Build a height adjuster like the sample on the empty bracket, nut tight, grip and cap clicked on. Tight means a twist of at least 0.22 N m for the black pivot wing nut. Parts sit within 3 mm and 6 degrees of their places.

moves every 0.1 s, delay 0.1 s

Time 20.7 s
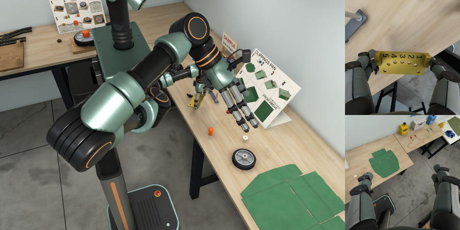C545 R548614375563573475483481403126t500425646i512574647m488574647e459596335 L543769551500600500460501408110t500564646i512437647m488437647e467714523

B531545479
B525538482
B518527487
B510515493
hold
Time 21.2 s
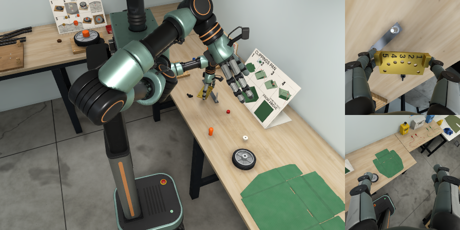C545 R551614396561573470476480405126t500425646i512574647m488574647e459598360 L558770570500600500454500411110t500564646i512437647m488437647e480715548

hold
hold
hold
hold
hold
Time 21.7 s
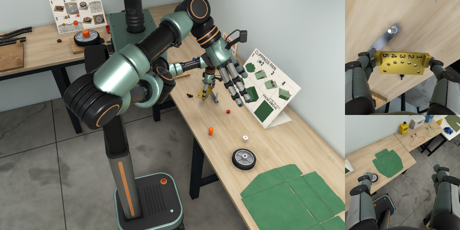C545 R550614392561573470476481405126t500425646i512574647m488574647e459597360 L557769568500600500454500411110t500564646i512437647m488437647e480714548

hold
hold
hold
hold
L496492505500496500500
